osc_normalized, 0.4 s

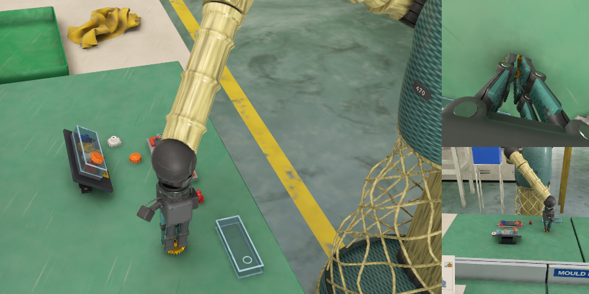R 848 63 27, 0 -1 -100, 2 -100 1, 7. Base. Camera 1098 850 961, -32 -71 -63, -93 37 4

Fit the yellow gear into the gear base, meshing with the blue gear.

[-0.043, -0.152, 0.265, 0.001, -0.002, -0.007, 1.00, 0.000, 0.000, 0.000]
